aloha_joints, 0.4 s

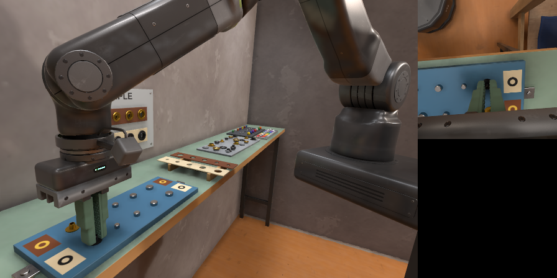R joints -91 66 58 0 56 59, 116 646 28, 0 0 -100, -52 85 0, 8. Torso joints 494. Base. Camera -217 654 244, 83 -51 -22, -51 -86 5
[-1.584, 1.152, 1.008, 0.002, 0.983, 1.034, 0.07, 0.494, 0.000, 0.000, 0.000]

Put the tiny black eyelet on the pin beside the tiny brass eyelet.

[-1.584, 1.155, 1.005, 0.002, 0.984, 1.033, 0.21, 0.494, 0.000, 0.000, 0.000]
